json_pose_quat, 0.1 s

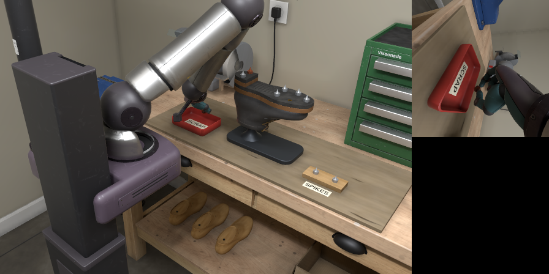R 533 162 66, 68 -14 -72, 19 98 0, 3, tips 17 33 107, 18 58 109, 6 45 62, -10 43 56, -22 42 51. Base. Camera -453 -669 727, 66 55 -51, 65 -76 1
{"arm": {"position": [0.533, 0.162, 0.066], "rotation": [0.370, 0.089, 0.924, -0.038], "gripper": 0.003, "thumb": [0.017, 0.033, 0.107], "index": [0.018, 0.058, 0.109], "middle": [0.006, 0.045, 0.062], "ring": [-0.010, 0.043, 0.056], "little": [-0.022, 0.042, 0.051]}, "base": [0.000, 0.000, 0.000]}

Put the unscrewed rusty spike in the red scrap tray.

{"arm": {"position": [0.533, 0.162, 0.060], "gripper": 0.000, "thumb": [0.018, 0.042, 0.102], "index": [0.020, 0.049, 0.103], "little": [-0.021, 0.041, 0.052]}}
